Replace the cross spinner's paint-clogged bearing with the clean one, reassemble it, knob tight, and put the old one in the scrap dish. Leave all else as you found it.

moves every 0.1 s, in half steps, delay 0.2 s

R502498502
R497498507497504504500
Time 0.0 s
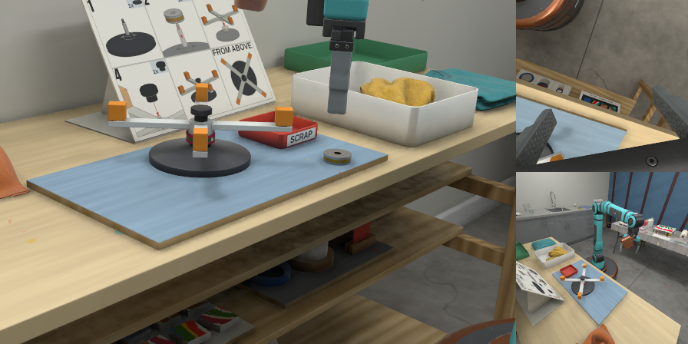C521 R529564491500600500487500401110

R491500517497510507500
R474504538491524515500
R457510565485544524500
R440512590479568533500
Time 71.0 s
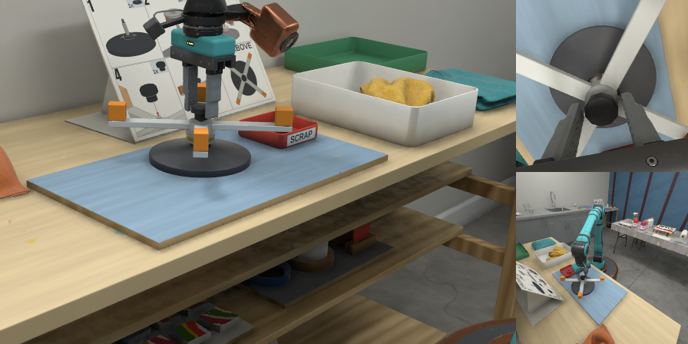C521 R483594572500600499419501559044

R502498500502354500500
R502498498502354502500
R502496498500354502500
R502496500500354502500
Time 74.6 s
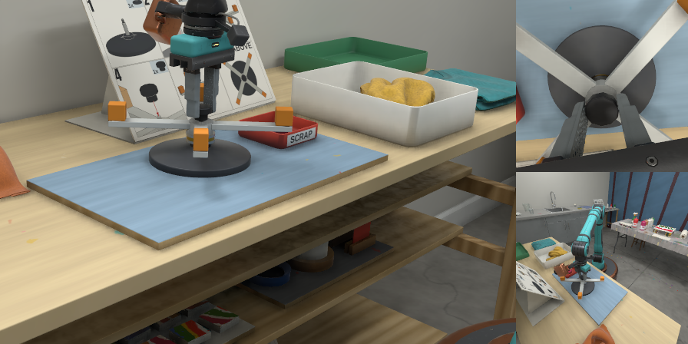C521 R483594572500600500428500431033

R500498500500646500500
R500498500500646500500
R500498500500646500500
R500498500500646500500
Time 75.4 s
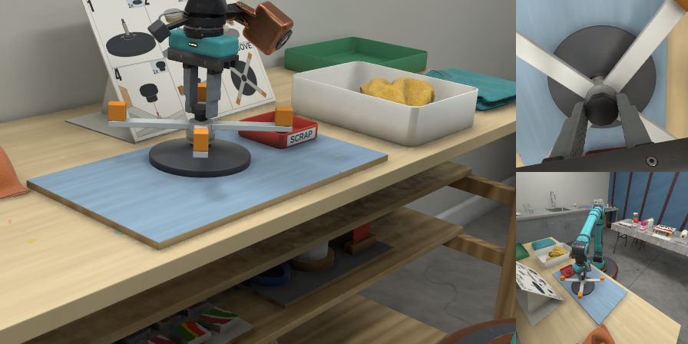C521 R483595572500600500434500575033

R500498500500564500500
hold
hold
hold
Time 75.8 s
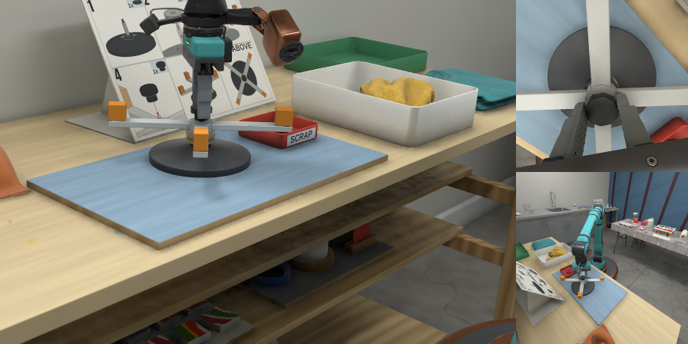C521 R483595572500600500481500598033

hold
hold
R500498500500500502511
hold
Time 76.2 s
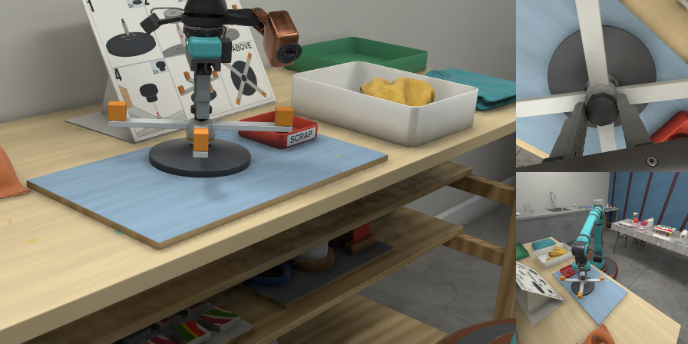C521 R483595572500600500484500599033

hold
R502496498500498500500
R502496498500488500500
R502496500500452500500
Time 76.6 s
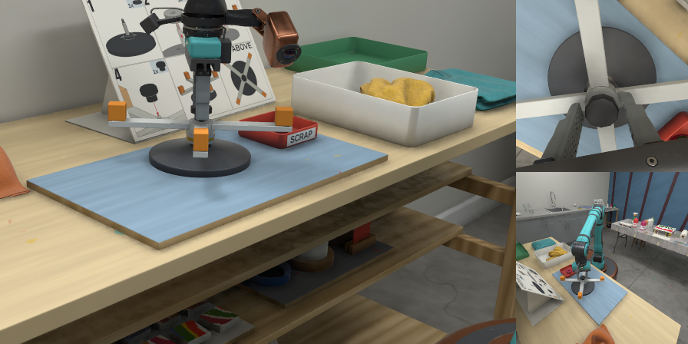C521 R483595572500600500484500599044

R502498500500414500500
R502498500500384500500
R502498500500366500500
R502496498500358500500
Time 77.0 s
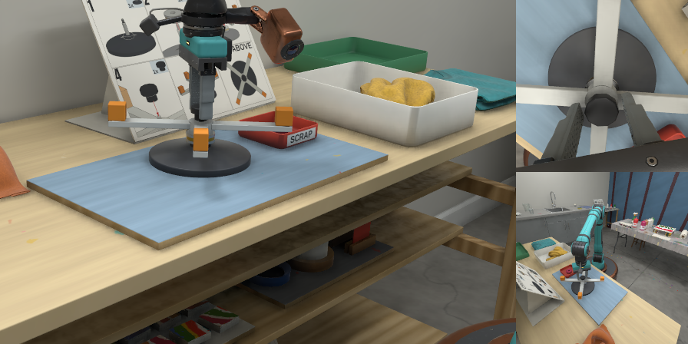C521 R483595572500600499449500586044

R502496498502354502500
R502498498502354502500
R502498500502354502500
R502498500500354500500
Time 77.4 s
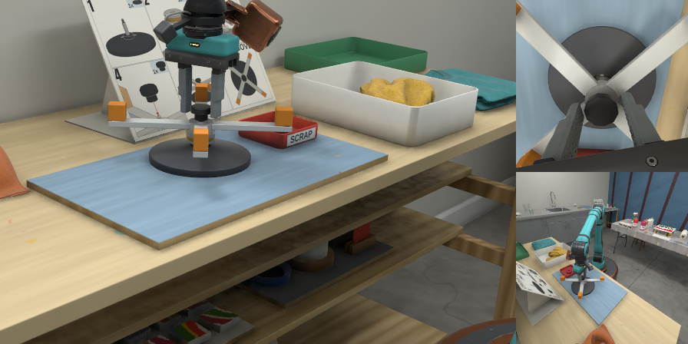C521 R483594572500600500403500524044

R502498500500354500500
R502498500500354500500
R502498500500354502500
R502496500500354502500
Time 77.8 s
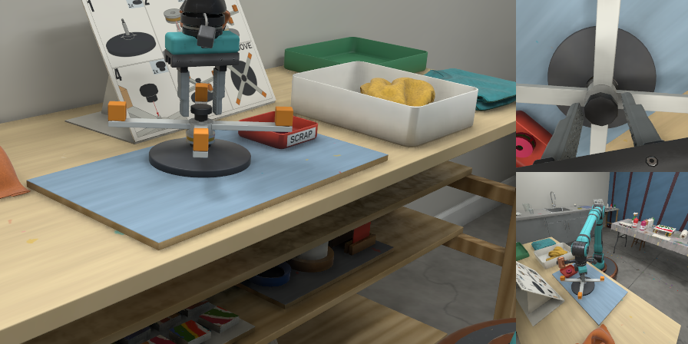C521 R483595572501600500416500446044

R502496500500354502500
R502496498500354502500
R502498498500354502500
R502498500500354500500
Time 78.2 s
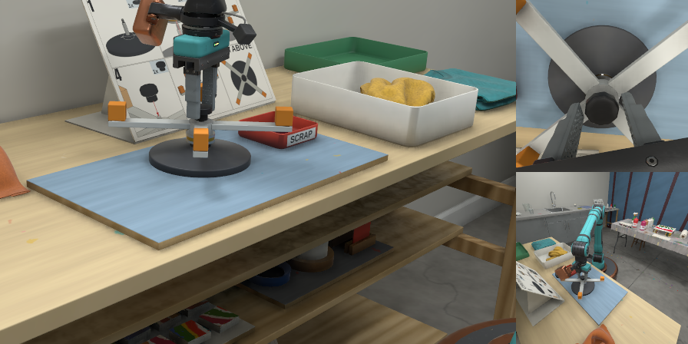C521 R483594572500600500481500402044

R502498500500354500500
R502498500498354500500
R502498500498354500500
R502498500498354500500
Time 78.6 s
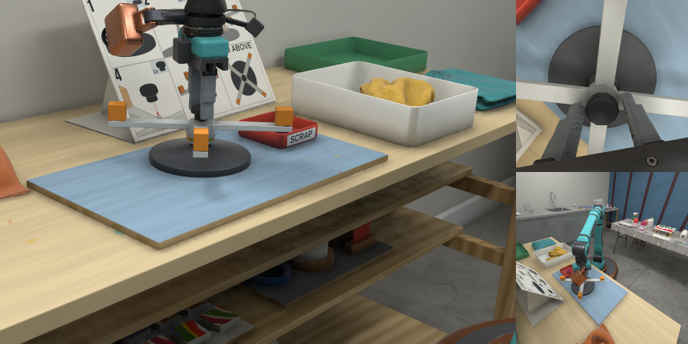C521 R483594572500600501558500418044

R502498500498362500500
R502498500500380500500
R502498500500408500478
R502498498500444500500
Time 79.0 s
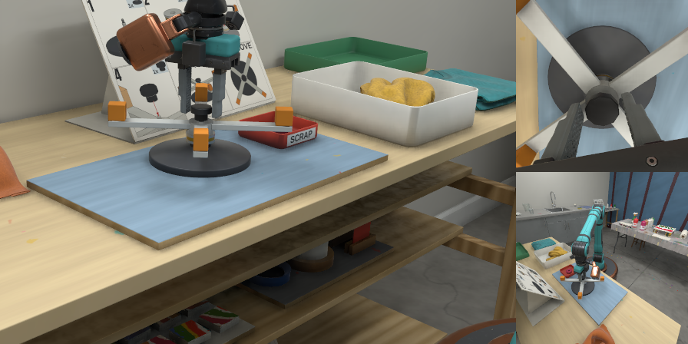C521 R483595572500600500598500482044

hold
hold
R500498498498516500500
R500498500498554500500
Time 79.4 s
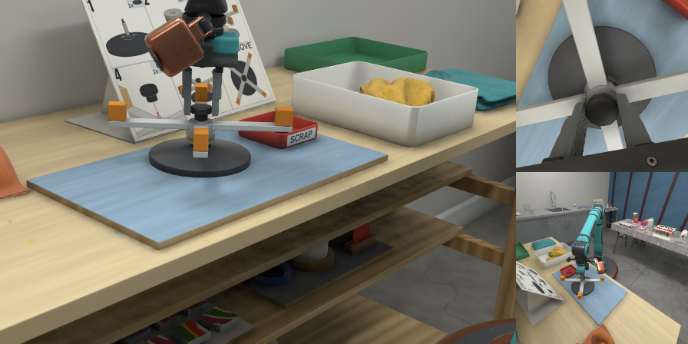C521 R483595572500600500600500506033

R500498500500592500500
R500498500500620500500
R500498498500636500500
R500498498500644500500
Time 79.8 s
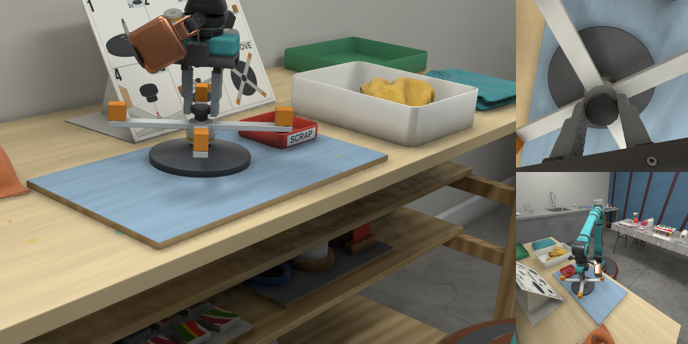C521 R483595572500600500594500467033

R500498498500646500500
R500498500500648500500
R500498500500648500500
R500498500500648500500
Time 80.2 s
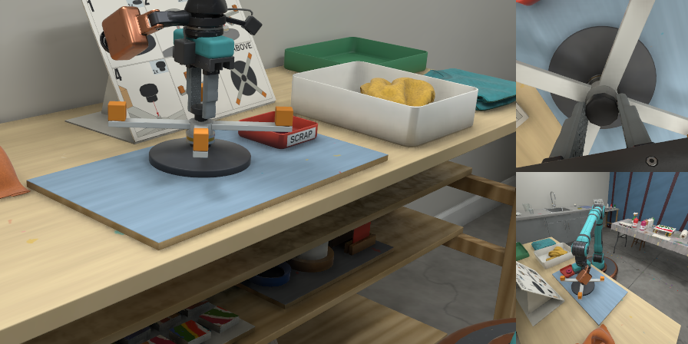C521 R483595572500600500543500410033

R500498500500648500500
R500498500500648500500
R500498500500648500500
R500498500500648500500
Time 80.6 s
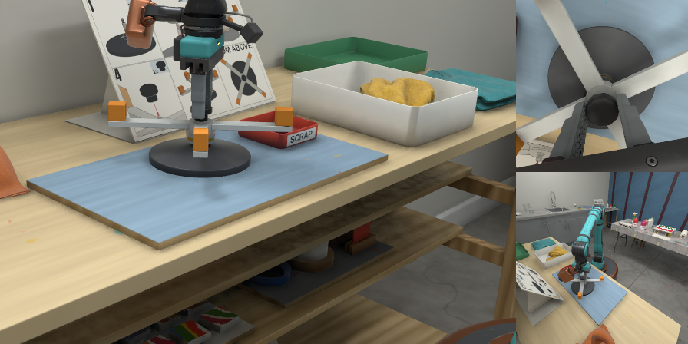C521 R483595572500600500463500407033

R500498500500646500500
R500498500500646500500
R500498500502648500500
R500498500502648500500
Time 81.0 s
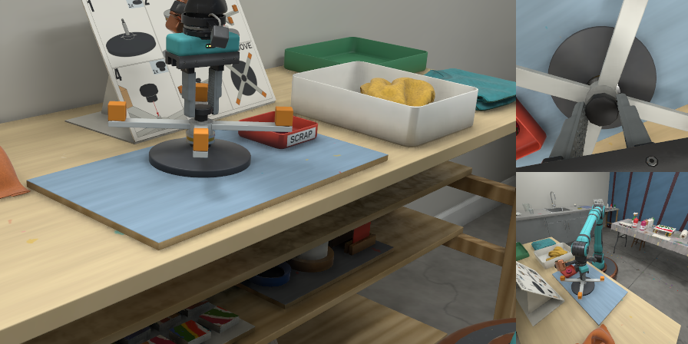C521 R483595572500600499408500462033

R502498500500648500500
R502498500500648500500
R502498500500648500500
R502498500500646500500
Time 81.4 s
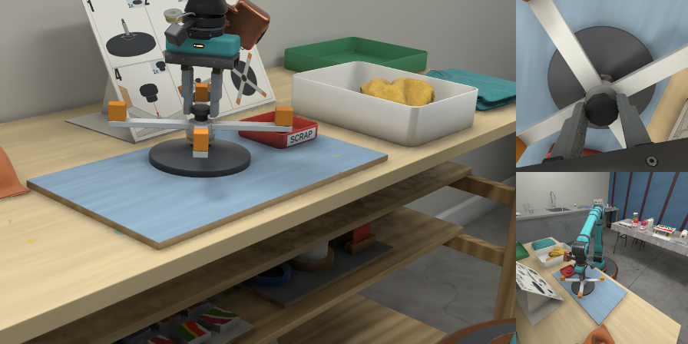C521 R483595572500600500409500541033

R502498500500634500500
R502498500500618500500
R502498500500586500500
R502498500500550500500
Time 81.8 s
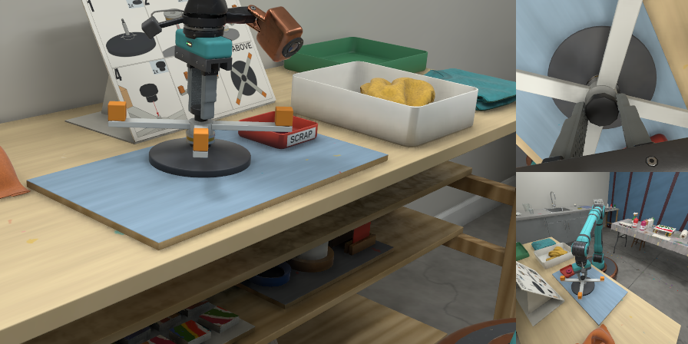C521 R483595572500600500462500593033

hold
hold
hold
hold
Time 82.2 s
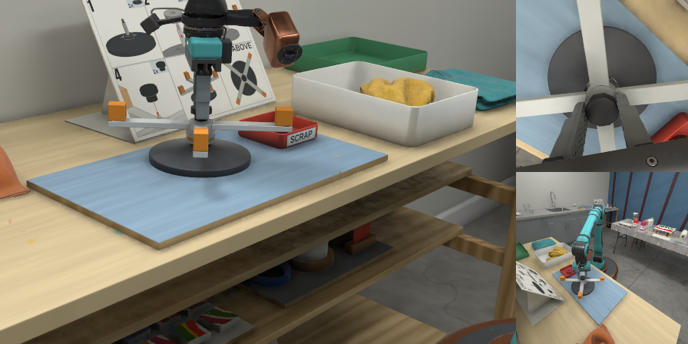C521 R483595572500600500483500599033

R502498500500500500511
hold
hold
hold
hold
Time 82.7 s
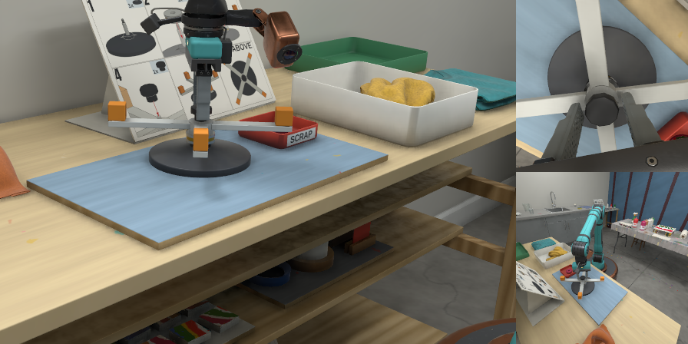C521 R483595572500600500483500599044

R502496498500476500500
R502496498500438500500
R502496500500400500500
R502496500500376500500
R502498500500362500500
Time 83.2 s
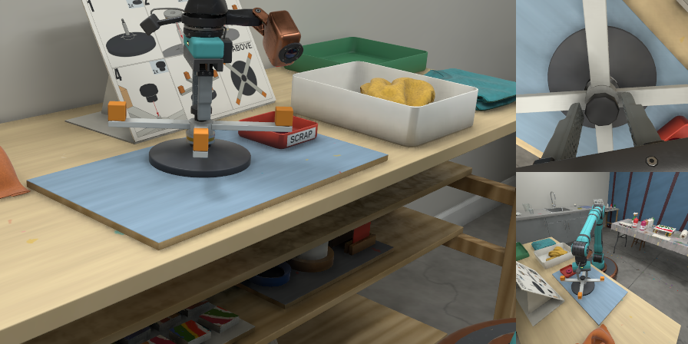C521 R483595572500600500466500594044

R502498500500356500500
R502498500502354500500
R502498498502354502500
R502498498500354502500
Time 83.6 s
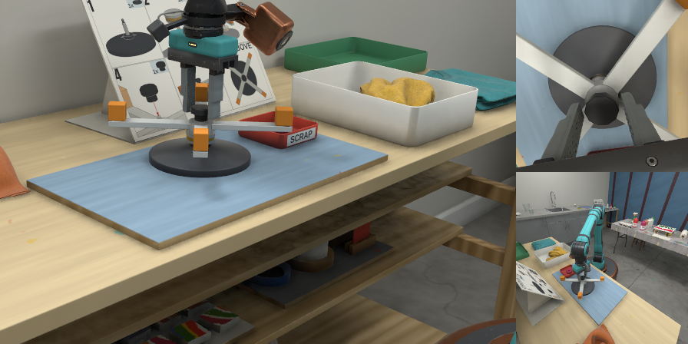C521 R483595573500600499411501545044

R502496498500354502500
R500498500500354502500
R500498500500354502500
R502498500500354502500
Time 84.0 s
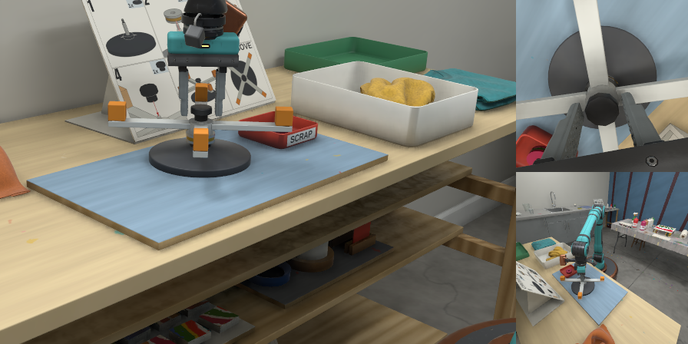C521 R483595572500600500406500466044

R502496500500354502500
R502496500500354502500
R502496500500354502500
R502498500500354502500
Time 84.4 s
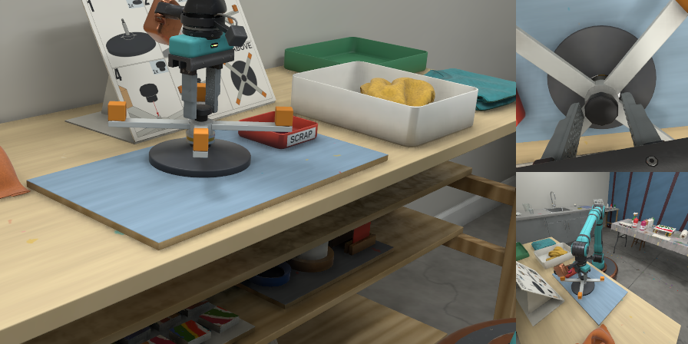C521 R483595572500600500459500409044

R502498498500354500500
R502498498500354500500
R502498500500354500500
R502498500500354500500
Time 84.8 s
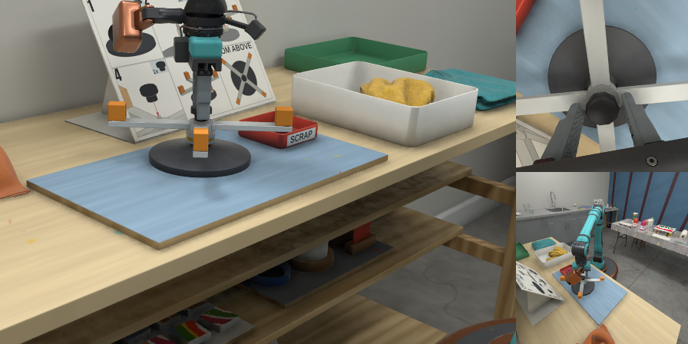C521 R483595572500600500538500408044

R502498500498356500500
R502498500498370500500
R502498500498388500478
R502498500500422500500
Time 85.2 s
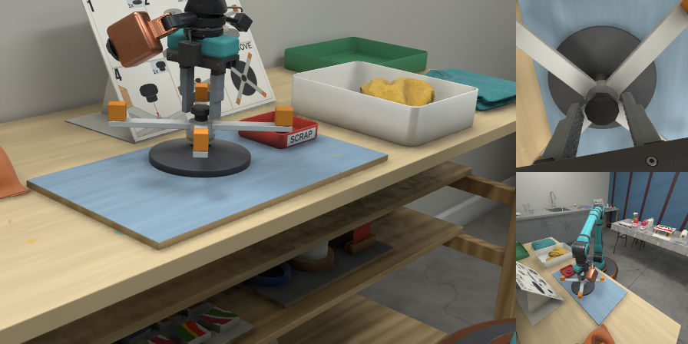C521 R483595572500600500593500464044

R502498500500456500500
hold
hold
hold
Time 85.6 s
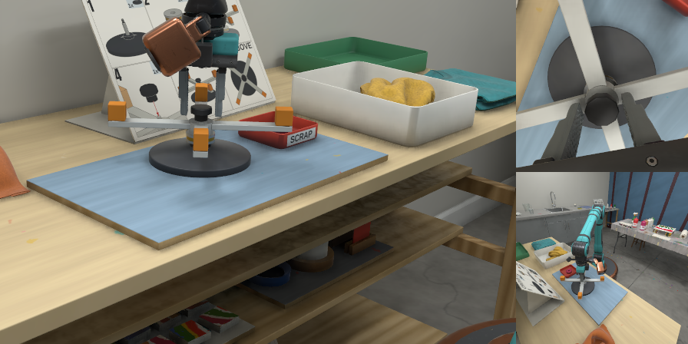C521 R483595572500600500600500505042

R500498498500502500500
R500498498500532500500
R500498498500570500500
R502498500500606500500
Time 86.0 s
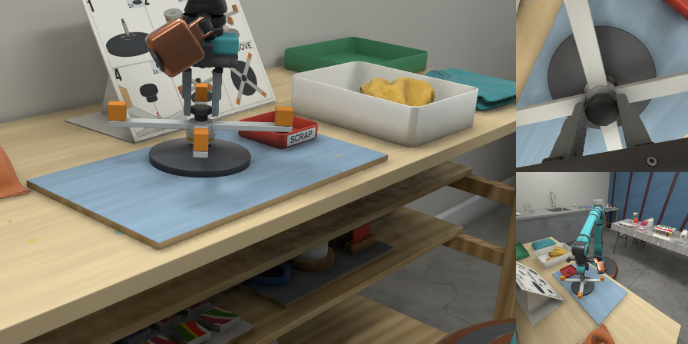C521 R483595572500600500600500505033

R502498500500628500500
R502498500500640500500
R500498500500644500500
R500498498500646500500
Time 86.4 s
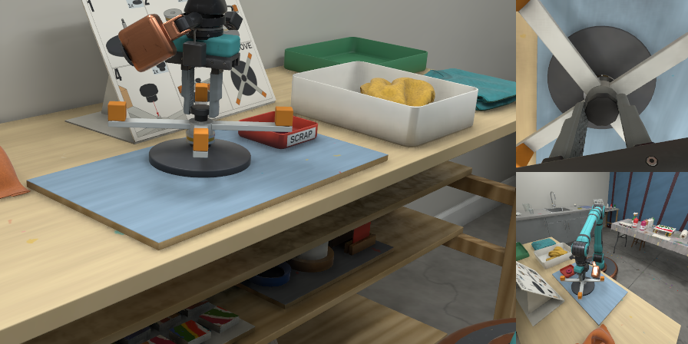C521 R483595572500600500587500451033

R500498498500646500500
R500498500500646500500
R500498500500646500500
R500498500500646500500
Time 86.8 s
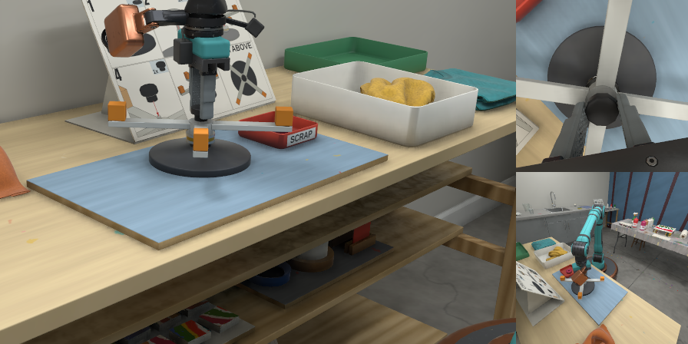C521 R483595572500600500525500403033

R500498500500646500500
R500498500500646500500
R500498500500646500500
R500498500500646500500
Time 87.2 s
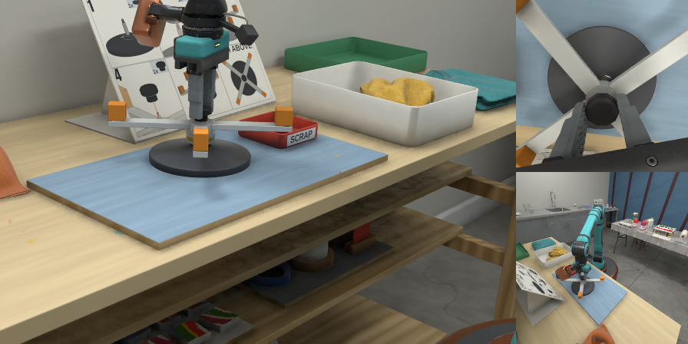C521 R483595572500600500447500415033

R500498500500646500500
R500498500500648500500
R502498500500648500500
R502498500500646500500
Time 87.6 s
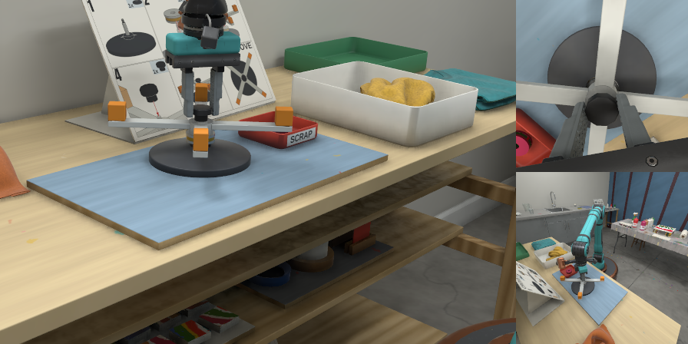C521 R483595572500600500402500480033

R502498500500646500500
R502498500500646500500
R502498500500644500500
R502498500500628500500
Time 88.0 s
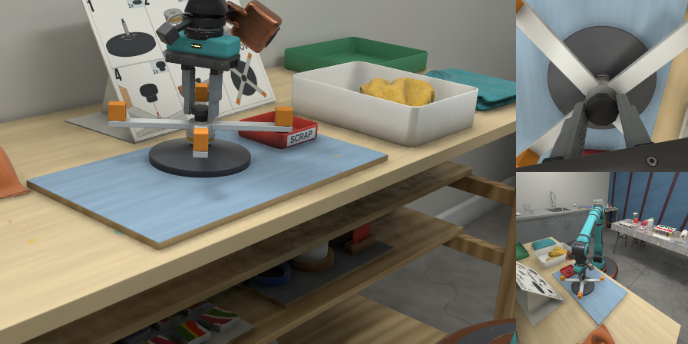C521 R483595572500600500418500557033

R502498500500608500500
R502498500500572500500
hold
hold
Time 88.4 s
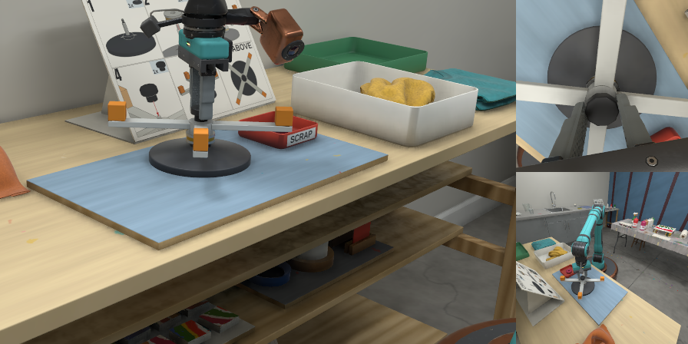C521 R483595572500600500471500596035

hold
hold
hold
R502498500500506500511
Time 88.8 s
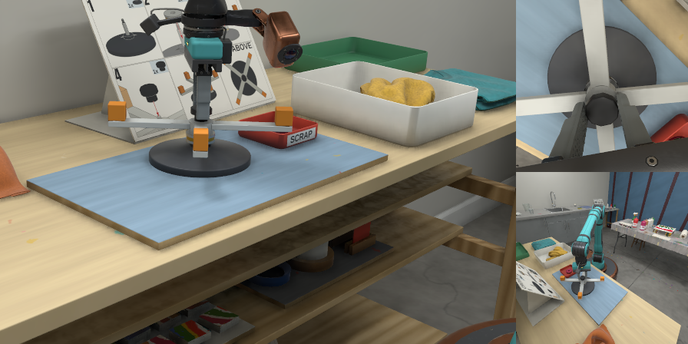C521 R483595572500600500481500598034

hold
hold
hold
R502494498
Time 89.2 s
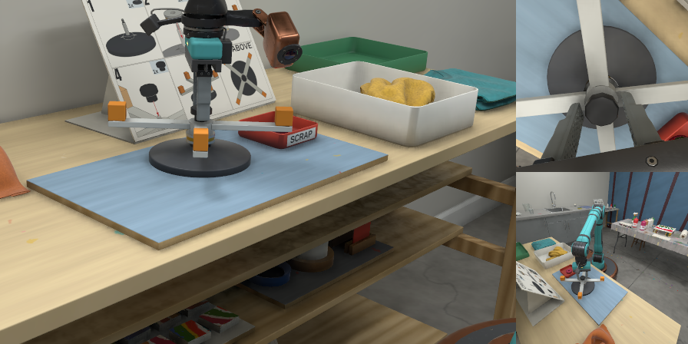C521 R483595573500600500483500599045

R502484498
R502472498
R508452500499496504500
R516434499502486511540
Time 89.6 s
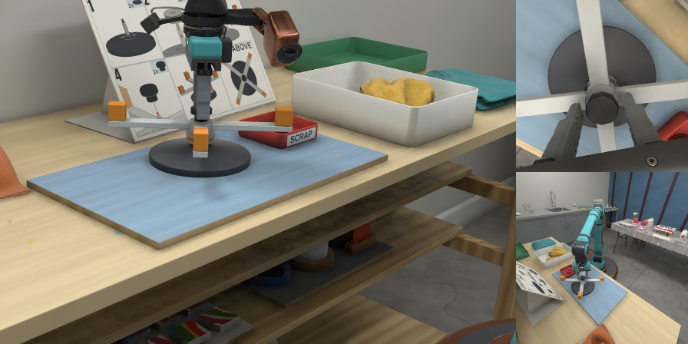C521 R483593572500600500483500599045

R537414497506468524540
R554400492511450539540
R567396491514442543539
R569402491516444544500
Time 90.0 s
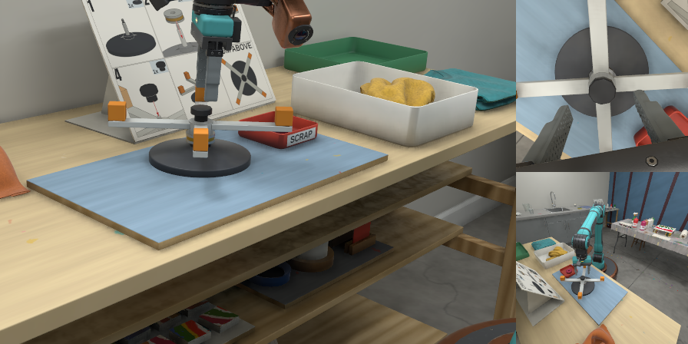C521 R487582572490599502470495595089

R556424493514458533500
R540446495512474523500
R523470496
R513486498503494505500
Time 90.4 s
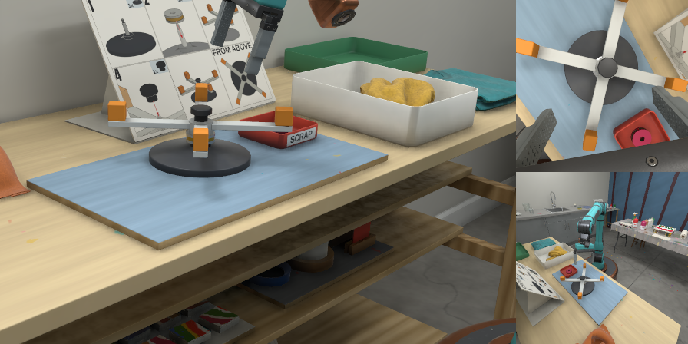C521 R496569571469595504449480584109

R506494499
hold
hold
hold
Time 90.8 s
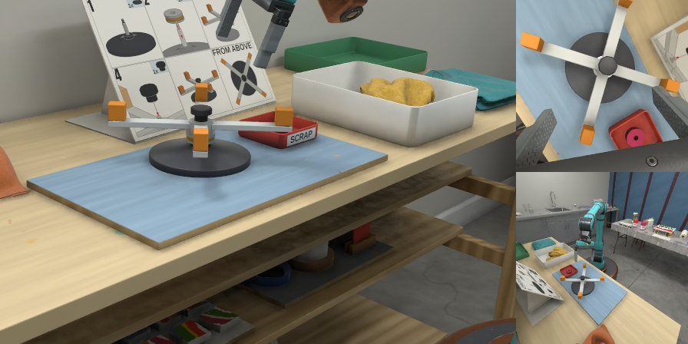C521 R498567570467594504447478582109

hold
hold
hold
hold
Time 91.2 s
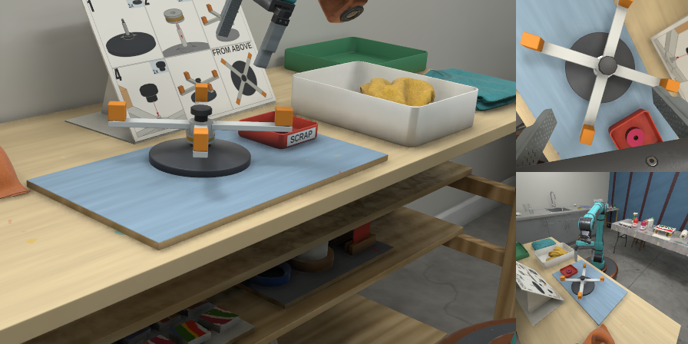C521 R498567570467594504447478582109

hold
hold
hold
hold
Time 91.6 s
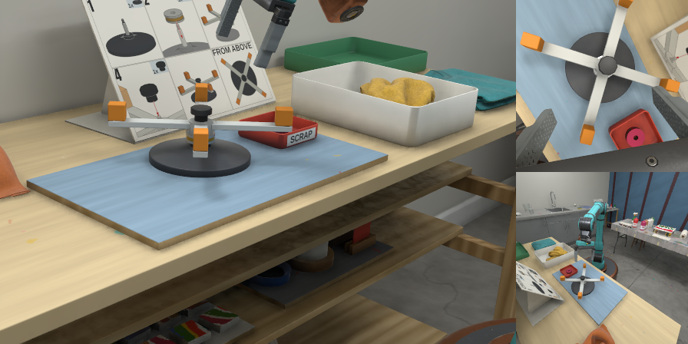C521 R498567570467594504447478582109

done
